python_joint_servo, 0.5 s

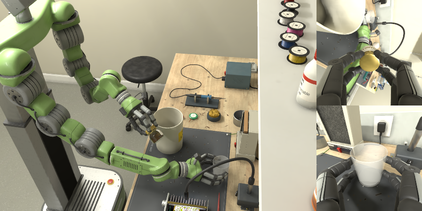R joints 8 30 18 40 75 -39 30, 833 -178 37, 88 38 -27, 40 -92 0, 60, tips 18 -38 147, 18 39 146, -18 37 147, -18 -36 147. L joints -41 -2 50 89 144 93 -21, 550 -165 210, 74 -45 -51, 43 -26 86, 18, tips 22 16 144, 18 -18 145, -18 -19 144, -18 20 145. Torso joints 708. Camera 829 -1018 1119, -20 72 -66, 97 22 -6
right.servo_j([0.143, 0.519, 0.310, 0.696, 1.315, -0.687, 0.515])
right.gripper.move(0.060)
right.move_thumb(0.018, -0.038, 0.147)
right.move_index(0.018, 0.039, 0.146)
right.move_middle(-0.018, 0.037, 0.147)
right.move_ring(-0.018, -0.036, 0.147)
left.servo_j([-0.720, -0.038, 0.877, 1.561, 2.505, 1.630, -0.370])
left.gripper.move(0.018)
left.move_thumb(0.022, 0.016, 0.144)
left.move_index(0.018, -0.018, 0.145)
left.move_middle(-0.018, -0.019, 0.144)
left.move_ring(-0.018, 0.020, 0.145)
torso.move(0.708)

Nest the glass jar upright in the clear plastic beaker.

right.servo_j([0.153, 0.444, 0.413, 0.754, 1.248, -0.757, 0.613])
right.gripper.move(0.043)
right.move_thumb(0.018, -0.025, 0.144)
right.move_index(0.018, 0.019, 0.143)
right.move_middle(-0.018, 0.018, 0.143)
right.move_ring(-0.018, -0.019, 0.143)
left.servo_j([-0.721, -0.040, 0.878, 1.563, 2.504, 1.630, -0.369])
left.gripper.move(0.003)
left.move_thumb(0.019, -0.006, 0.134)
left.move_index(0.017, 0.016, 0.127)
left.move_middle(-0.019, 0.016, 0.125)
left.move_ring(-0.019, -0.017, 0.126)
